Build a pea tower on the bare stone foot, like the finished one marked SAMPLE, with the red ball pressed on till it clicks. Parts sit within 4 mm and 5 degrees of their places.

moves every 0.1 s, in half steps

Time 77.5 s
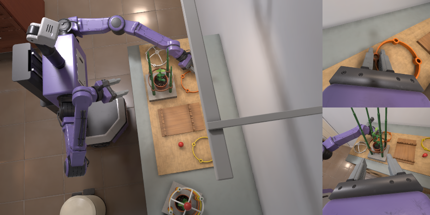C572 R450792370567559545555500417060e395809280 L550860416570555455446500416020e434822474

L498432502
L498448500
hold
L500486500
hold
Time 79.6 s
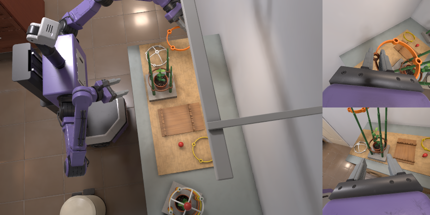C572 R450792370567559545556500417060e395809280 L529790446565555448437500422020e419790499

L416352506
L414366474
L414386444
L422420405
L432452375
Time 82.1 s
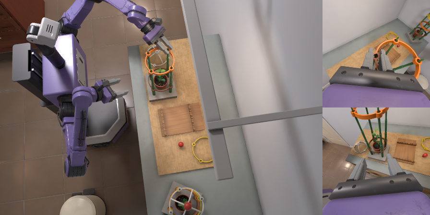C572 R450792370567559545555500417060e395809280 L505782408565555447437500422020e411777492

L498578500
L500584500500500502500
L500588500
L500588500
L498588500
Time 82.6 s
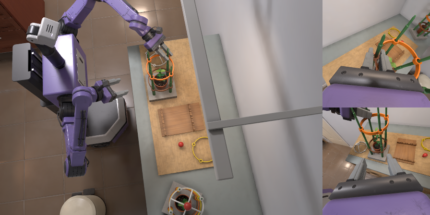C572 R450792370567559545555500417060e395809280 L505798408564555447437500422020e413780497

L498586500e502512516
L498582500
L500574500
L500560500
L500546500
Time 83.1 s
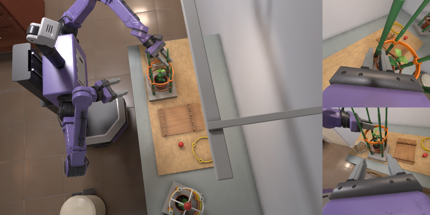C572 R450792370567559545555500417060e395809280 L505813408564555447437500422020e413783499

L500530500
L498518500
L498510500
hold
hold
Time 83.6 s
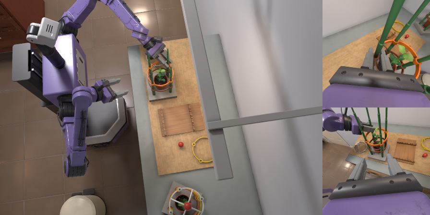C572 R450792370567559545555500417060e395809280 L505816408564555447437500422020e414784500

L500500500
hold
hold
L500500500500500500510
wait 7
R531520476500506500473 L497486504
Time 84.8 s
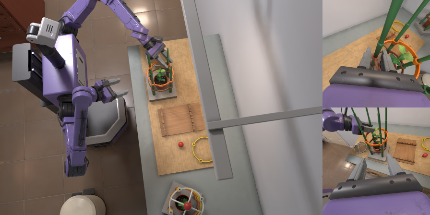C572 R450791370567559545555500417060e395809280 L505816408564555447437500422030e414784500

R562542450500512500500 L489474509
R595564422502520500500 L476462521
R611576408502524500500 L462460535
R619580401500528498500 L446458553500496500500
R622582398500532498500 L432456569502494502500
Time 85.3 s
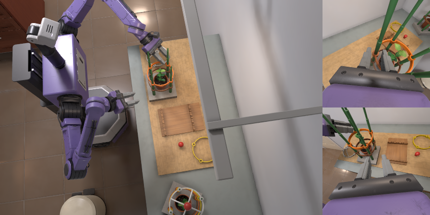C572 R466802356572558538546501411033e392819277 L500810412565555448437500422030e409782505

R624580398500538498500 L416458573502490504500
R626580396500542498500 L403464566505488505500
R626580394500544498500 L388480542505484505500
R626580392500546498500 L377498519505484505530
R624578392500544498500 L370518494502484504500
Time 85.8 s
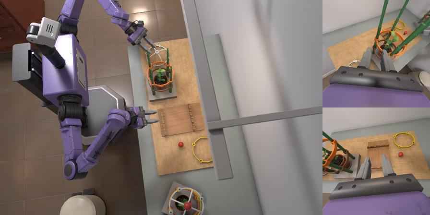C572 R491818337580558518521501402033e391824277 L481804423568558454444500417038e394778515

R624578392500544496500 L368530478502486504500
R624580392498540496500 L373538469500488502500e454480504
R622580392498538496500 L385536468500492502500e468486502
R620582392498534498500 L408530473e480492500
R620582394500532498500 L435522482e492498501
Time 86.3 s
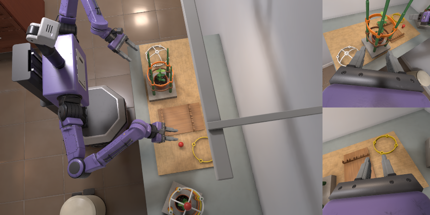C572 R514833316582557496495500400033e397820279 L458810418570559460450500413060e384774517

R618582393500530496500 L462514489500498500500e500502502
R616582395500526496500
R608578400500524496500e573490533
R600570409500520498500e573496537
R580556428500516498500e563498535 L498500500
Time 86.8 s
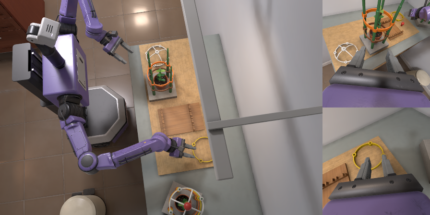C572 R536849296581556482478500403033e411816284 L453812417571559460451500413060e384774517

R558540448
R533520470500506498500
R516508486
hold
hold
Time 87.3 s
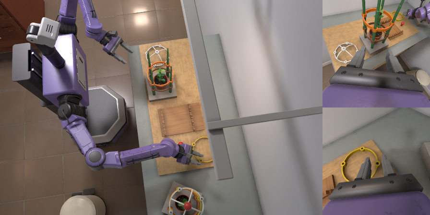C572 R544854289580556478473500404033e417816288 L453812417571559460451500413060e384774517

hold
hold
R506514499498500500500
R512530499
R518542496
R518542496
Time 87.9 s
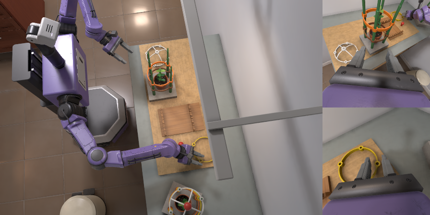C572 R546858289580555477473500404033e419816289 L453812417571559460451500413060e384774517

R512532497
R506520499
R502510500500500498500
hold
R500502500
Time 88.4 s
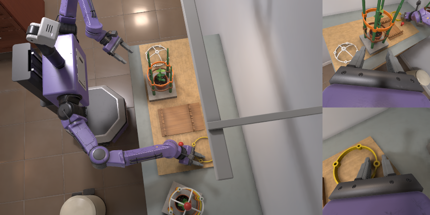C572 R547862289580555477473500404033e420818290 L453812417571559460451500413060e384774517

hold
hold
R498500500500500500467
hold
R500500500
hold
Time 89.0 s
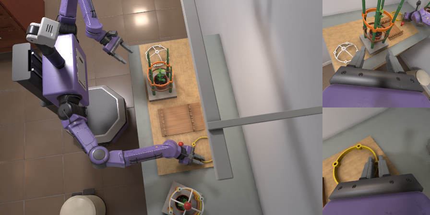C572 R547862289581555477473500404018e420818290 L453812417571559460451500413060e384774517

R500494500
R500470500
R500442500
R500430502
R498438502
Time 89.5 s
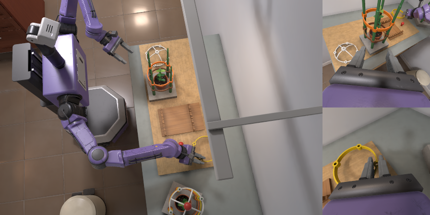C572 R547854289580555477473500404018e420816290 L453812417571559460451500413060e384774517

R498460502
hold
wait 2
R500498500
hold
R499492504
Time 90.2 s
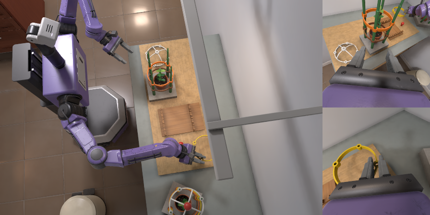C572 R547850289580555477473500404018e419814290 L453812417571559460451500413060e384774517

R493460521500494500500
R483420542500488500500
R476382563500480500500
R469358578500476500500
R466348585500474500500
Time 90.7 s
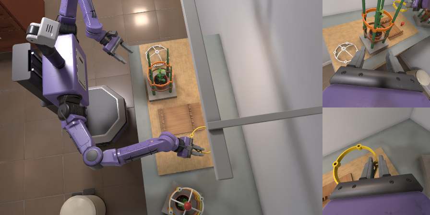C572 R544836297582555484481500402018e416811288 L453812417571559460451500413060e384774517

R465344589500472500500
R463346591500470500500
R461346593500468500500
R460346596500466500500
R460348600500464500500
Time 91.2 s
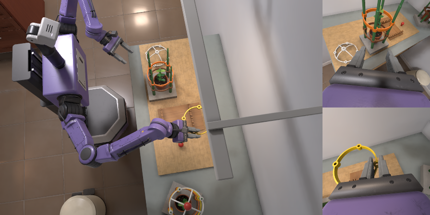C572 R536803316584555502503499400018e415802290 L453812417571559460451500413060e384774517

R459352604500462500500
R455358610502458500500
R452364617502454500500
R449372625502450500500
R446384636500444498500 L500500500
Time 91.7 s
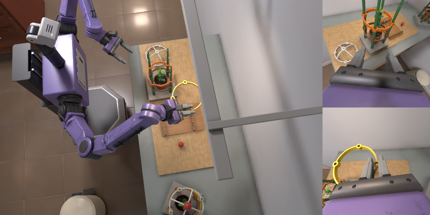C572 R527776338579555527532500405018e417792297 L453812417571559460451500413060e384774517

R444398646500440498500
R441422656500434500500
R438444665500430500500
R437476671500426500500
R438504667502428500500
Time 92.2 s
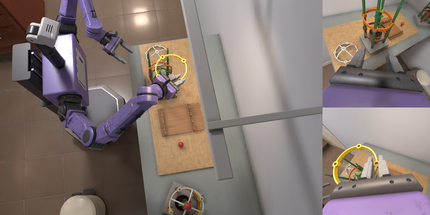C572 R515763369560555558570499429018e422785307 L453812417571559460451500413060e384774517

R446528648502434502500
R456542618502446502500
R470542580500462502500
R482536547500478500500
R491522521
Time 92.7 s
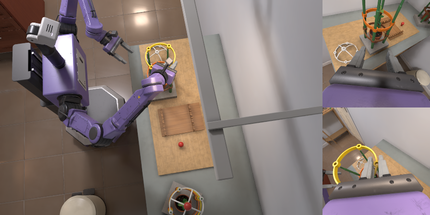C572 R508770389539555574588500453018e428787311 L453812417571559460451500413060e384774517

hold
hold
hold
hold
R500508498
R500516498502500502500
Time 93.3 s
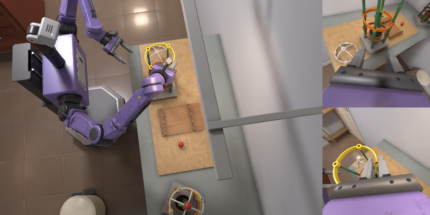C572 R508771389539555574588500453018e428788311 L453812417571559460451500413060e384774517

R498528498
R498536498
R500546498500498500500
R500558498
R500570500
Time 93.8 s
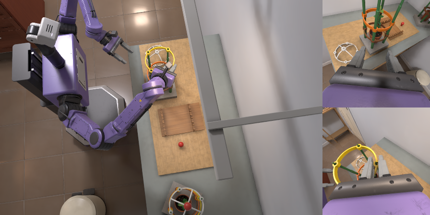C572 R508780389538555574589500454018e428792307 L453812417571559460451500413060e384774517

R498578500
R498580500
R498574500
R500562500
R500548500
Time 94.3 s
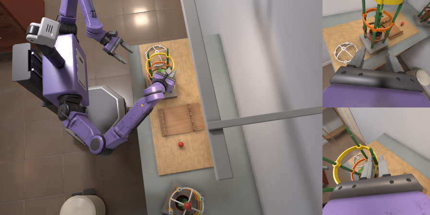C572 R508794389538555574589500454018e426799301 L453812417571559460451500413060e384774517

R500534500
R500520500
hold
hold
R500502500
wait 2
